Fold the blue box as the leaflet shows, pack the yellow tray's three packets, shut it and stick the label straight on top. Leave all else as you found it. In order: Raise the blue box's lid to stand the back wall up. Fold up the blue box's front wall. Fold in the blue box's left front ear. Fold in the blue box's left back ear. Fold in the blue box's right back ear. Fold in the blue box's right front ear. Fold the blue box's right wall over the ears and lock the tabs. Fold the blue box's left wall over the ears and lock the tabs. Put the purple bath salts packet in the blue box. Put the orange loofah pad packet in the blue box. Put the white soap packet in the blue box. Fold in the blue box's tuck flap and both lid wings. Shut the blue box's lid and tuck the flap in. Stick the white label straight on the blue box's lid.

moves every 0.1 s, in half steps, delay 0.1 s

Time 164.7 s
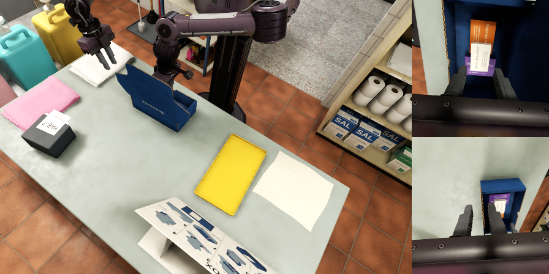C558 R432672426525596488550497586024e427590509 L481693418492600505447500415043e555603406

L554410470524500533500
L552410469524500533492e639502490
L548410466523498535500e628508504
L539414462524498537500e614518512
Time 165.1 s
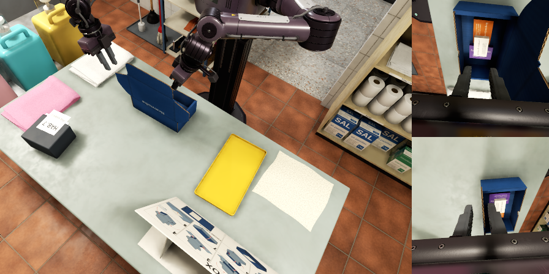C558 R432672425525596489550497586024e427590509 L492673411467592522447501415028e586601401

L518430449528500540500
L493446433531500543500
L471460421531498543500
L464472424528498540497
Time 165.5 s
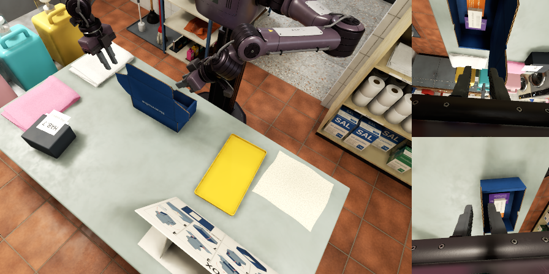C558 R432672425525596489550497586024e427590509 L495659398441570539447503415028e606607403

L476484454516500525500
L494494487505500511500
hold
hold
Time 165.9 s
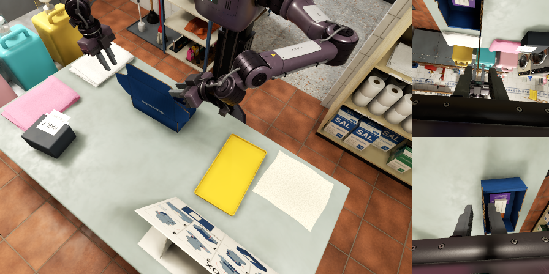C558 R432672425525596489550497586024e427590509 L490656389431556546447503415025e605613402

hold
hold
hold
hold
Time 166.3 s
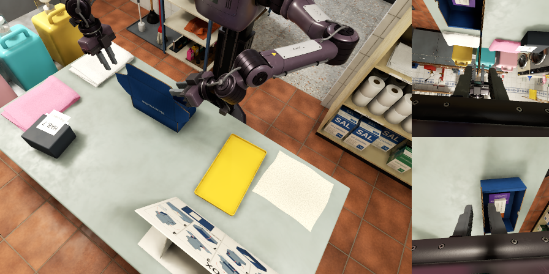C558 R432672425525596489550497586024e427590509 L491656389430556545447503415025e606613402

hold
hold
hold
L500498504
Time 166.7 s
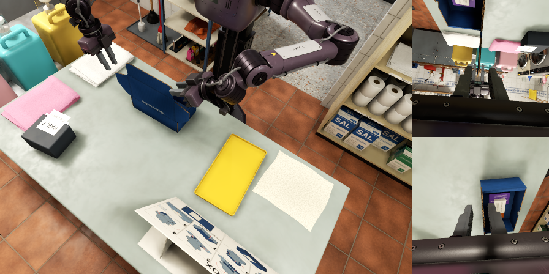C558 R432672425525596489550497586024e427590509 L491656389430556545447503415025e606613402

hold
L500498504
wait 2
R510528502500502500500 L479514517
R515556499500504500500 L461530530
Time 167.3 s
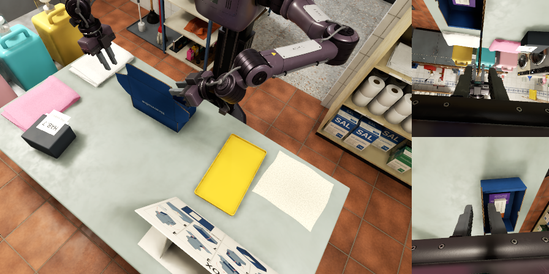C558 R432673425525596488550497586024e427590509 L490656390430556545447503415025e606613402

R513554498 L462532527
R506534499500502500476 L474520519500498500475
R505514502 L488508512
hold
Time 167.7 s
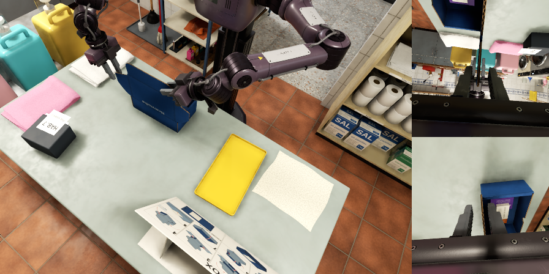C558 R434683425525596489552496585024e425595507 L482663394430556545447503415025e601616401

hold
hold
hold
L502500504495500503500
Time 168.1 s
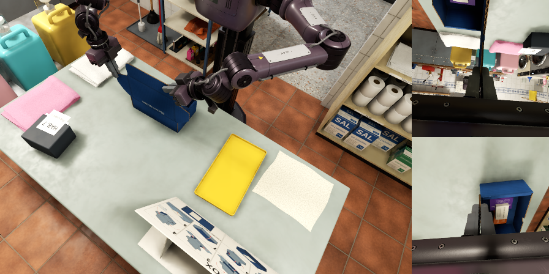C558 R435683425525596488552497585002e425595507 L483662395430556545448503415002e601617401

L509502514466500521500e543502511
L516504524435500540500e579508527
L520510528421500548500
L519516526417502550500
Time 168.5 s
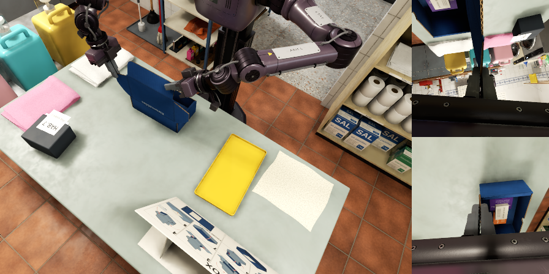C558 R435683425525596488552497585002e425595507 L484663398419552527451465420002e611617404

L515522522417502550500
L511526519420500551500
R501500502 L508528516420500551500e515538513
L506530513419500549500e488542497
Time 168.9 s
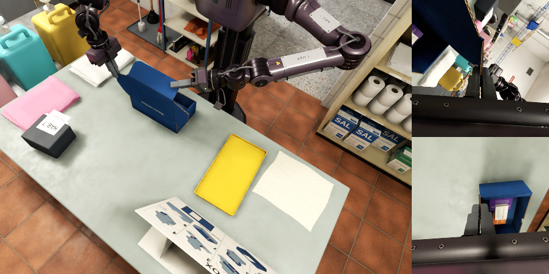C558 R435683425524596488552497585002e425595507 L487668402403526502476412460002e626625412

L503532505419500549500e461554483
L501532502417500550500
L496532497417500550500
L493528494425498547512
